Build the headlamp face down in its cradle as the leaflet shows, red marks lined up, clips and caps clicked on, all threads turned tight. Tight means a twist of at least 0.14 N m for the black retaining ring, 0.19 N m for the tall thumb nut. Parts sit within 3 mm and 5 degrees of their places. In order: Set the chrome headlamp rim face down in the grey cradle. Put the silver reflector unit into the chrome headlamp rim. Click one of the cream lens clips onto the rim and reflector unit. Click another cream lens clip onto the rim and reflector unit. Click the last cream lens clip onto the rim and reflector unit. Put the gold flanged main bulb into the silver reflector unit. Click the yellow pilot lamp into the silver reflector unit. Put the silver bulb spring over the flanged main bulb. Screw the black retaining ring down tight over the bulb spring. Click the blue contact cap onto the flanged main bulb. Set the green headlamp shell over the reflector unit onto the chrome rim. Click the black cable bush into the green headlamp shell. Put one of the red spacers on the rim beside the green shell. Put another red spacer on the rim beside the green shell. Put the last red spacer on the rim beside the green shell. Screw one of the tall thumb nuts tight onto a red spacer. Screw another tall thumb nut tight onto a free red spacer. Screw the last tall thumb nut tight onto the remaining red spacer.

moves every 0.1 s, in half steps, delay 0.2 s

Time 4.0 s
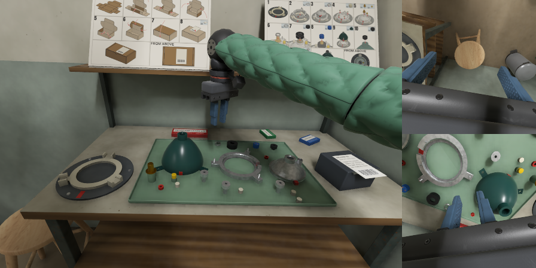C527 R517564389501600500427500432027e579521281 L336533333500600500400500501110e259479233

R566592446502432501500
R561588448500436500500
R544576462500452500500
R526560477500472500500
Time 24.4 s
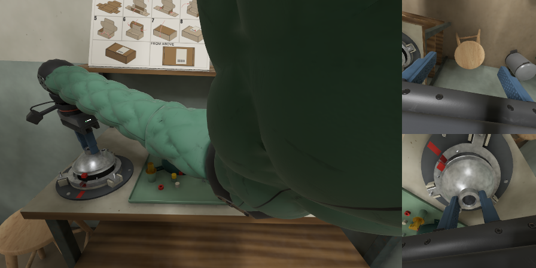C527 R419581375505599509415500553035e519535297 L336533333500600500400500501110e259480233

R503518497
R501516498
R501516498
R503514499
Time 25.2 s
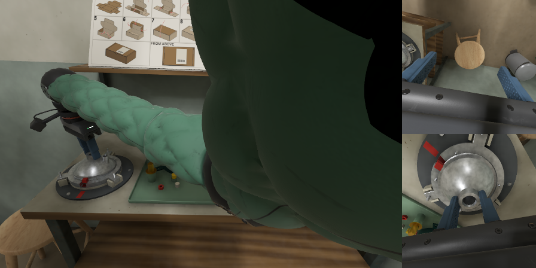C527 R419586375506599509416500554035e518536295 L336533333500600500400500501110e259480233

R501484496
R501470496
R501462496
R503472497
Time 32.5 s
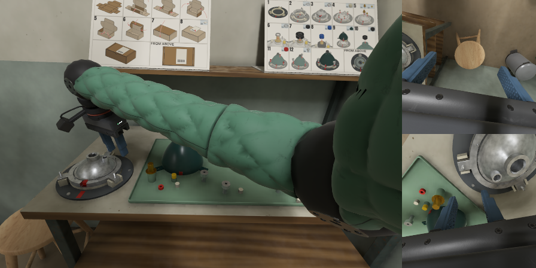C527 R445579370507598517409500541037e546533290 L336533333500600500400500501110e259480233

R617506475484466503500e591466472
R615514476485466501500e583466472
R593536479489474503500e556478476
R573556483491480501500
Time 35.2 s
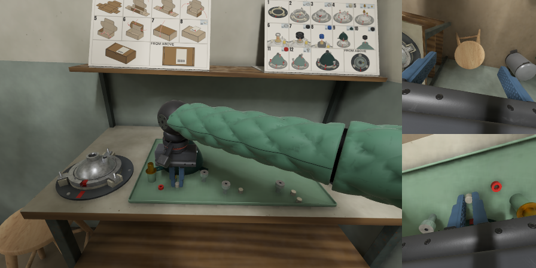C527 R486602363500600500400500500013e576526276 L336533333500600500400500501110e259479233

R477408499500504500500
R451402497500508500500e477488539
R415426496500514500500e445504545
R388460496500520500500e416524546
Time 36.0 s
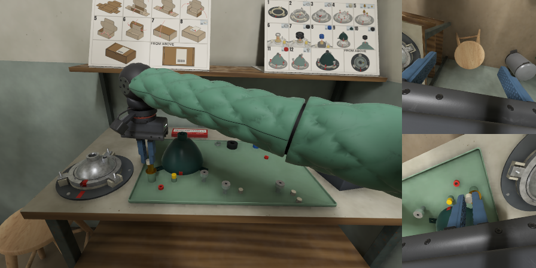C527 R462581362500600500401500513013e564528286 L336533333500600500400500501110e259479233

R372504494502522501500e378526528
R373504495502520501500e377520523
R378512494502520501500e378518520
R390522496502518501500e388514514
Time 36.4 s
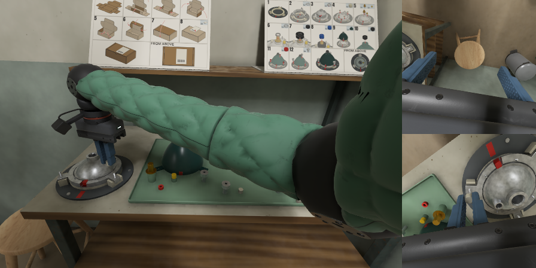C527 R434582361500600500404501529013e540534291 L336533333500600500400500501110e259480233

R427538498501512503500
R467546498499506502500
R495534496
hold
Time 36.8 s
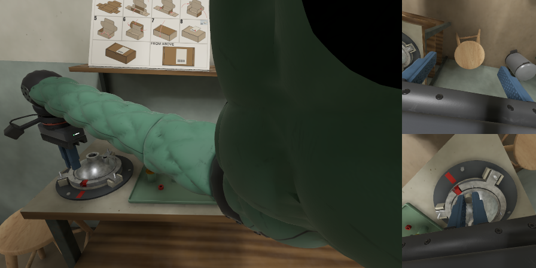C527 R412587361500600500409500541013e519538293 L336533333500600500400500501110e259480233

R504496499502500501500
hold
R501498498
R500506500
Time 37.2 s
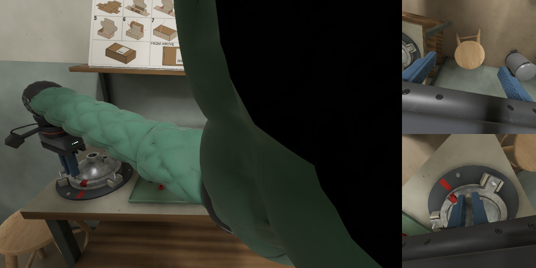C527 R411592360500600500409500542013e518539292 L336533333500600500400500501110e259480233

R502514501
R502516501
R503512499
R503506499
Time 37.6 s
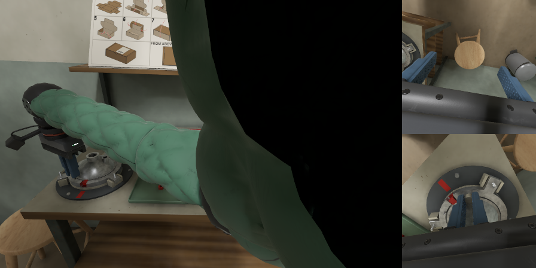C527 R411594361500600500409500542013e517539292 L336533333500600500400500501110e259480233

hold
hold
hold
R503508499
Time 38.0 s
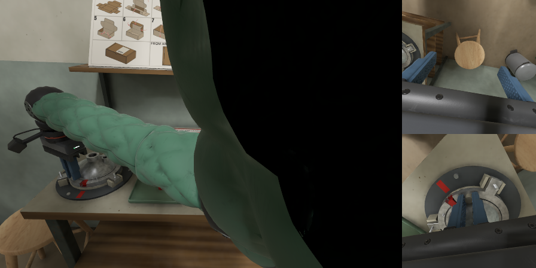C527 R411595361500600500409500542013e517539291 L336533333500600500400500501110e259480233

R503514499
R503522499
R503526499
R503526497
R503524499
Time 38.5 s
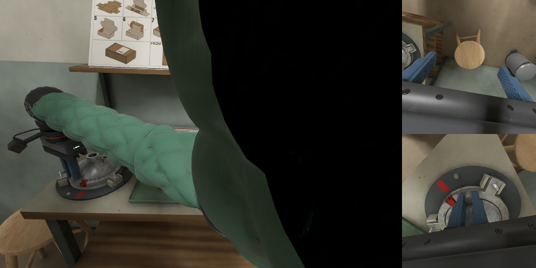C527 R411595361500600500409500542013e517539291 L336533333500600500400500501110e259480233

R503518499
R503510499
R503508499
hold
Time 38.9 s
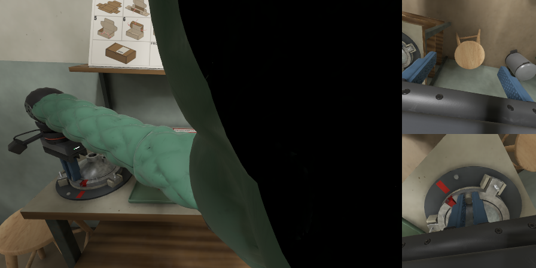C527 R411596361500600500409500542013e516539291 L336533333500600500400500501110e260480234

hold
R503502499502500501510
R503498499502500501508
hold
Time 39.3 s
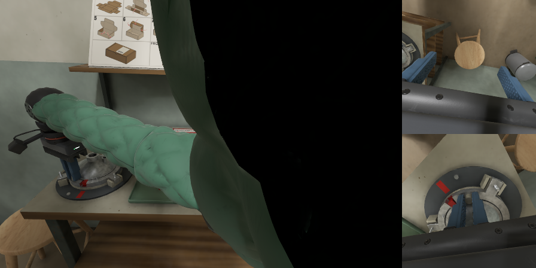C527 R411596361500600500409500542013e517540291 L336533333500600500400500501110e259480233

hold
hold
hold
hold
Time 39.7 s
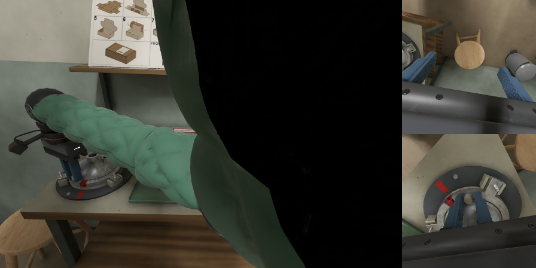C527 R411596361500600500409500542021e517540291 L336533334500600500400500501110e259480233

hold
hold
R501480498498500499500
R507462498e499486516
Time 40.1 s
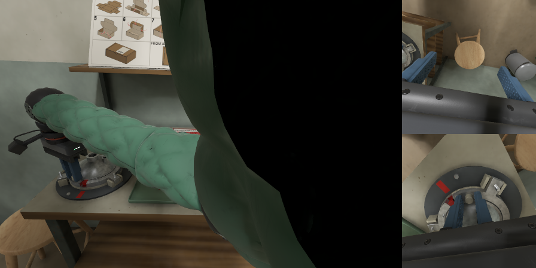C527 R411596361500600501409500542021e517540291 L336533333500600500400500501110e259480233

R532444498499496502500e526482517
R566442496500490500500e555482511
R601460494500484500500e582484501
R622486493500480500505e595484491
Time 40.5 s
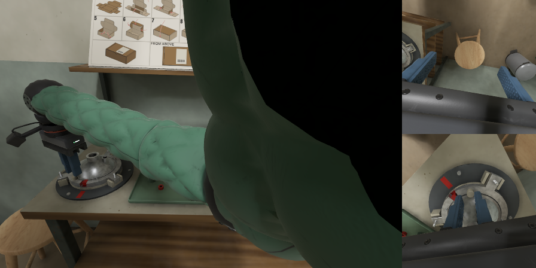C527 R413590361500600500409500541021e521538292 L336533333500600500400500501110e259480233

R632500494498478499500e604482483
R634502495498476499500e603476479
R630500494500476500500e600474476
R632500494500478500500e601470474
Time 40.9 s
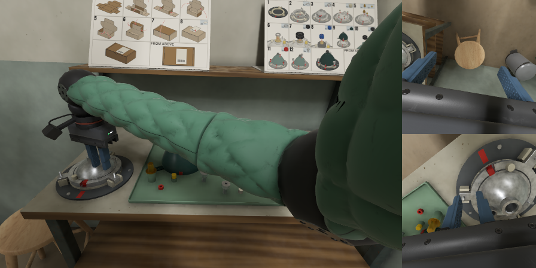C527 R437585360500600500404500528026e542535290 L336533333500600500400500501110e259480233

R632500494500478500500e599466473
R634500495500478500500
R632500494500478500500
R630500494498478499500
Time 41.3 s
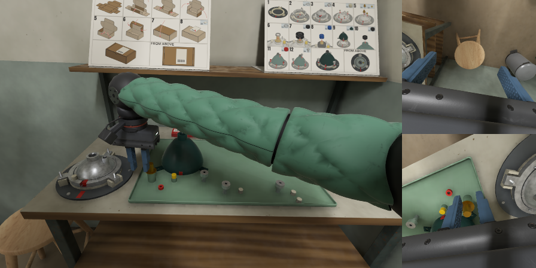C527 R464586360500600500401500511026e566528283 L336533333500600500400500501110e259480233

R630500494498478499500
R630502494500478500500e579452464
R632502494500478500500e577450464
R630500494500478500500e569452463
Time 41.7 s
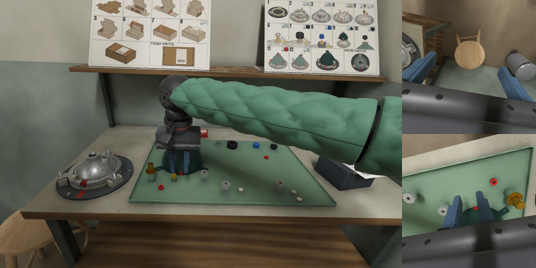C527 R492586359500600499400500495026e585520275 L336533333500600500400500501110e259479233

R632500494500478500500e563452461
R634500495500478500500e560450463
R630500494500478500500
R630500494500478500500
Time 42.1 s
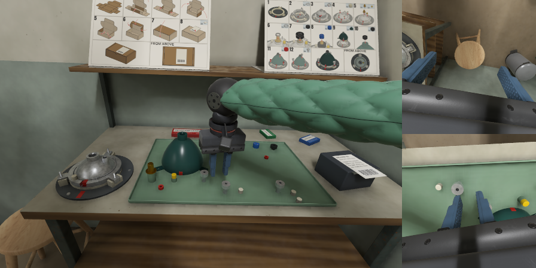C527 R519587358500600500402500479026e602508265 L336533333500600500400500501110e259479233

R632498496500478500500
R632502494500478500500
R626506492500480500500
R618512494500482500500
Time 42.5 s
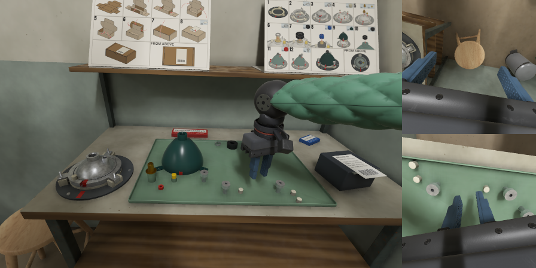C527 R547587358500600500407500463026e615498256 L336533333500600500400500501110e259479233

R583528495500486500500
R543542497500492500500
R513532498
R503510499
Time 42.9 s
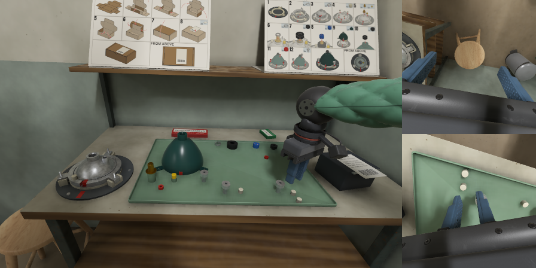C527 R570590357500600499413499451026e621491250 L336533333500600500400500501110e259479233

hold
hold
hold
hold
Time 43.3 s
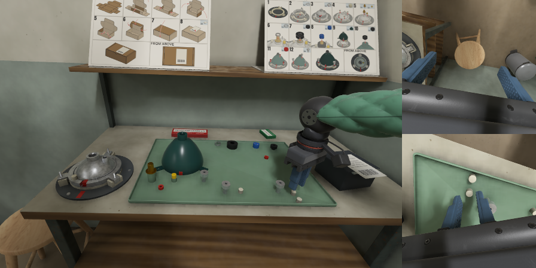C527 R573595357500600499413499450026e620493250 L336533334500600500400500501110e259480233

R498498499
R496498499
hold
hold
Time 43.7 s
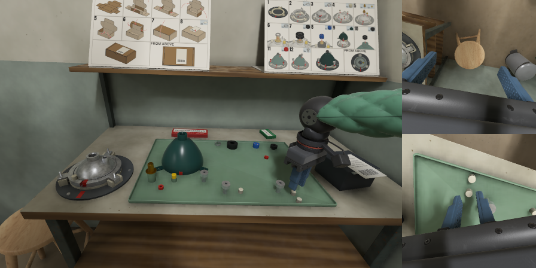C527 R572595357500600499413500450026e620493250 L336533333500600500400500501110e259479233

hold
R501510498e492506512
R503524499503498499500
R503528499
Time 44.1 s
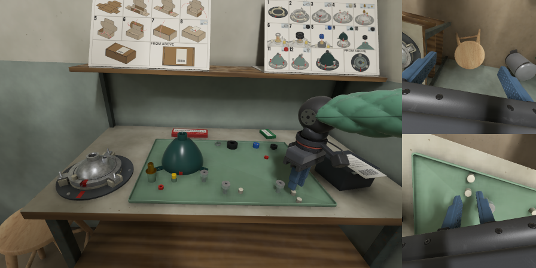C527 R572595357500600499413500450026e620493250 L336533333500600500400500501110e259479233

R503526499
R503516499
R501504498
hold
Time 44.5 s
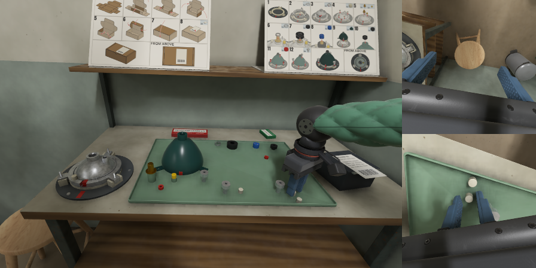C527 R572601357500600500414500449026e619495251 L336533333500600500400500501110e259479233

R499496497500500500474
hold
hold
hold
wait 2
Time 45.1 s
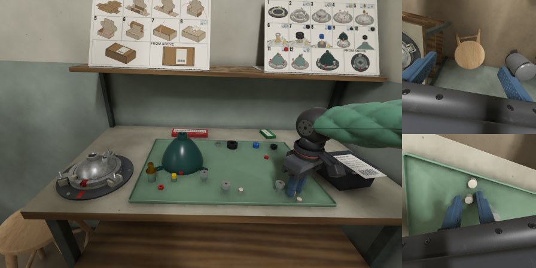C527 R572601357500600500414500449025e618495251 L336533333500600500400500501110e259479233

hold
hold
R501468498
R496438499499502502500
R477410499
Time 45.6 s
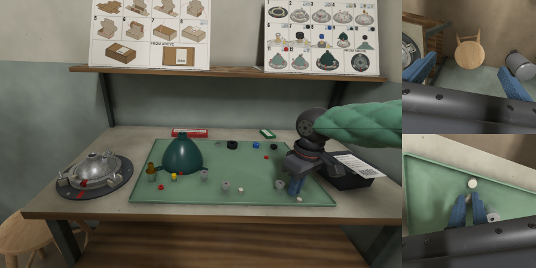C527 R572601357500600500414500449012e618495251 L336533333500600500400500501110e259479233

R450400499
R415420502
R387456504
R371486503e458542554
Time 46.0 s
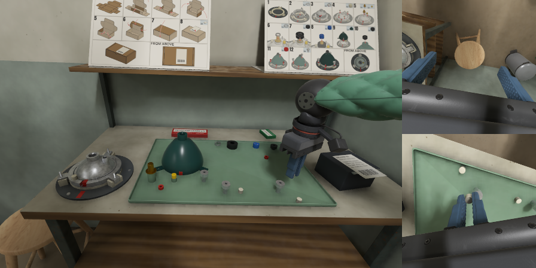C527 R565583358500600500413500450012e621489250 L336533333500600500400500501110e259479233

R366496505e449546559
R367502503
R367502503
R367502501
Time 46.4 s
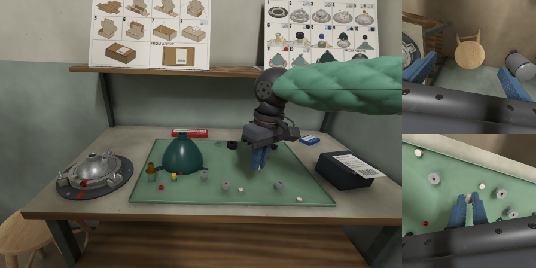C527 R539580358500600500413500450012e615495258 L336533334500600500400500501110e259480233

R367500501
R372502501
R367502503
R368502504e412544564
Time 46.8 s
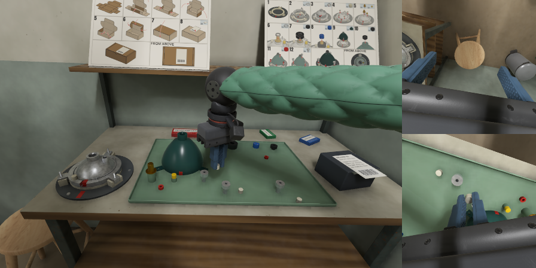C527 R511581359500600500413500450012e602506269 L336533333500600500400500501110e259479233

R371500503e411536562
R371500503
R369502502
R375502504
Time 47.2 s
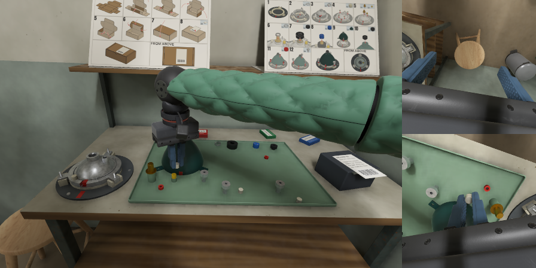C527 R482582360500600500413500450012e585515281 L336533333500600500400500501110e259479233

R371500503
R369500502
R370502500e387520550
R375508502
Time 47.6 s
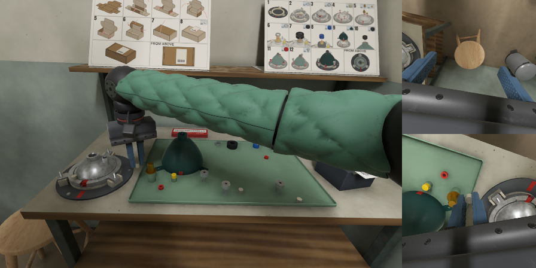C527 R455583361500600500413500450012e564523290 L336533333500600500400500501110e259479233

R386518503
R429534500
R466546500502500501500
R494532498
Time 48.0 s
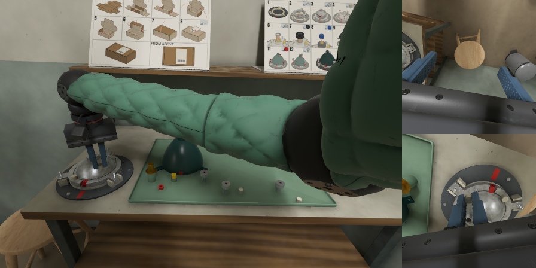C527 R429586361500600499413500450012e542527298 L336533333500600500400500501110e259480233

R501512496
hold
R503498499
hold
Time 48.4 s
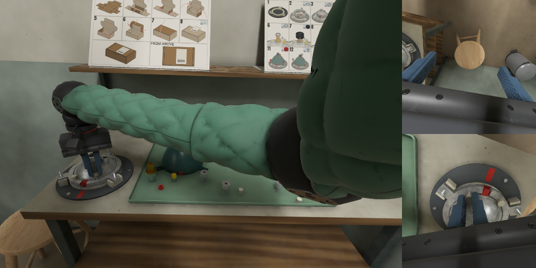C527 R427592361500600500413500450012e537530298 L336533333500600500400500501110e259480233

hold
hold
R504496499
hold
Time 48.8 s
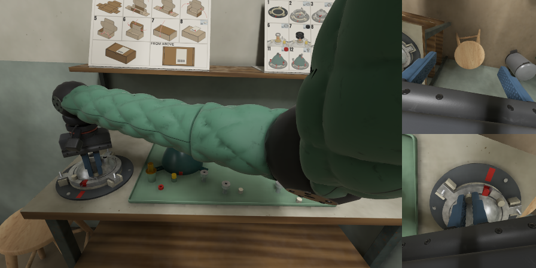C527 R427592361500600500413500450012e537530298 L336533333500600500400500501110e259480233

hold
hold
hold
R501504496
R500512494
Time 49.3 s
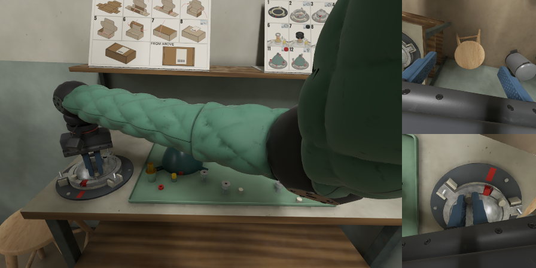C527 R427592361500600500413500450012e537530298 L336533333500600500400500501110e259480233

R502518494500498500500
R501518496
R503512499500500500500
R501504498
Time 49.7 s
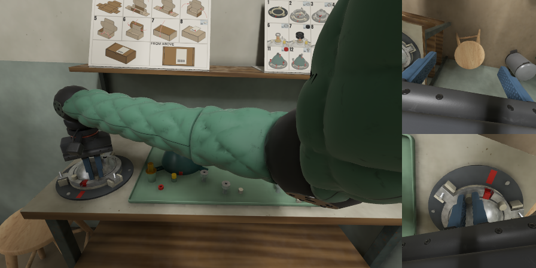C527 R427595361500600500414500449012e537531297 L336533333500600500400500501110e259480233

hold
hold
R503510499
R503516499
R503522499
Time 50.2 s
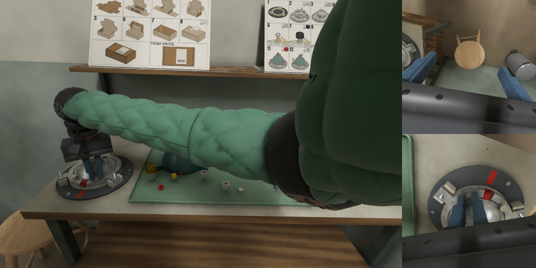C527 R427595361500600500414500450012e536531297 L336533333500600500400500501110e259480233

R503528499
hold
hold
R503516497
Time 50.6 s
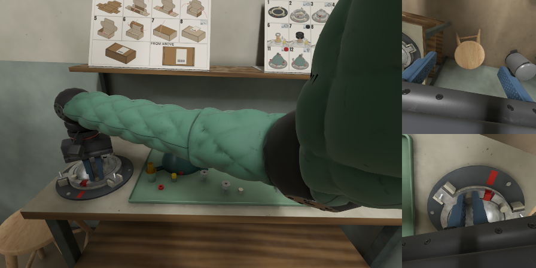C527 R427596361500600500414500449013e536531297 L336533333500600500400500501110e259480233

R503508497
hold
hold
hold
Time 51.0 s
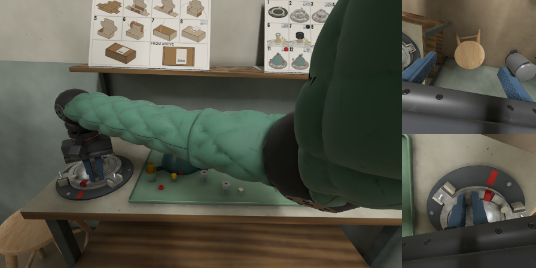C527 R427596361500600500414500449012e536531297 L336533334500600500400500501110e259480234

hold
R503502497500500500510
R503498497500500500509
hold
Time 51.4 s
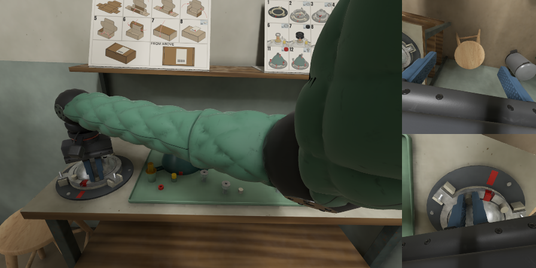C527 R427596361500600500414500449012e536531296 L336533333500600500400500501110e259480233

hold
hold
hold
R501496498
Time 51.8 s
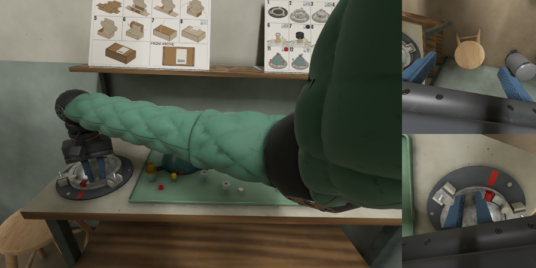C527 R427596361500600500414500450021e536531296 L336533334500600500400500501110e259480233

hold
hold
hold
R503480499
R505460497e499484516
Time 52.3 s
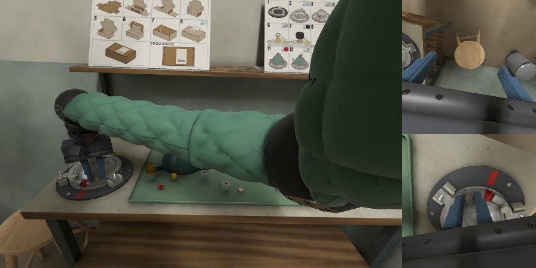C527 R427596361500600500414500450021e536531296 L336533333500600500400500501110e259480233

R520434498500502500500
R543424497500506500500
R577444495500512500500
R605476494498514499505
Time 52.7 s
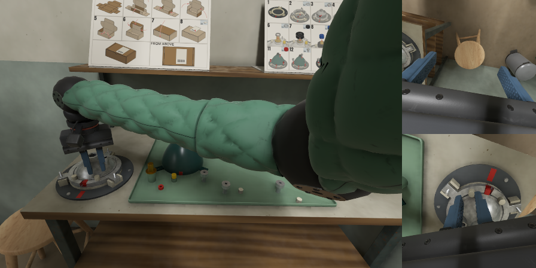C527 R430587361500600500413500451021e539529298 L336533333500600500400500501110e259480233

R622498493498516499500
R621504495500518500500e581488463
R622508493500518500500e582484461
R619504496500516500500
